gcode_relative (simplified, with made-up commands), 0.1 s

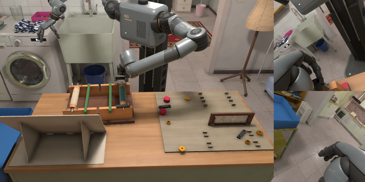R 424 -510 224, 0 -1 -100, 91 -42 0, 96, tips 17 -13 122, 29 106 123, 6 107 125, -18 107 121. L 388 130 133, 0 -3 -100, 57 82 -2, 4, tips 17 -31 107, 25 -58 109, 6 -45 63, -13 -42 57. Base. Camera 1203 823 839, -64 -48 -60, -61 80 1

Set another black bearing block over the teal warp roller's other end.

T2 G91 G1 X-0.2 Y0.0 Z-1.3 A-0.2 B0.5 C-0.1 S0.0
